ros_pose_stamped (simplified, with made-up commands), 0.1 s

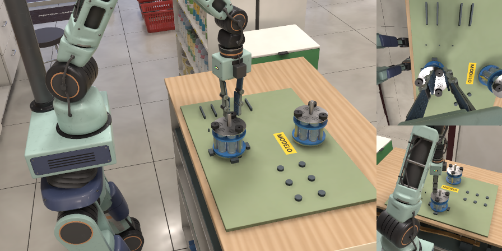R 455 21 134, 0 0 -100, 96 28 0, 25. Base. Camera 148 -1032 832, 13 82 -56, 98 -20 -7
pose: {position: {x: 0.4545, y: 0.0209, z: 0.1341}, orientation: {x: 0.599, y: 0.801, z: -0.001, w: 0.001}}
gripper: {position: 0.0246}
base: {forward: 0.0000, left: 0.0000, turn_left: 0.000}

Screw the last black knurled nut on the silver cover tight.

pose: {position: {x: 0.4545, y: 0.0209, z: 0.1341}, orientation: {x: 0.673, y: 0.740, z: -0.001, w: 0.001}}
gripper: {position: 0.0148}
base: {forward: -0.0001, left: 0.0001, turn_left: 0.000}
